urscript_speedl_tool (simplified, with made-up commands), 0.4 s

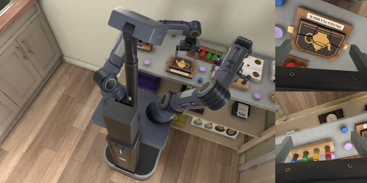R 465 886 635, 0 100 0, -84 0 54, 110. L 309 977 838, 0 100 0, -99 0 11, 110. Base. Camera 2045, 1 86 51, 100 -1 0

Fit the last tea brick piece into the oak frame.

right: speedl(in_tool([0.000, 0.000, 0.000, 0.00, 0.00, 0.00]), a=5)
right: rq_move(0)
left: speedl(in_tool([0.006, -0.002, -0.021, 0.00, 0.00, 0.00]), a=5)
left: rq_move(1)
set_base([0.000, 0.000, 0.000])
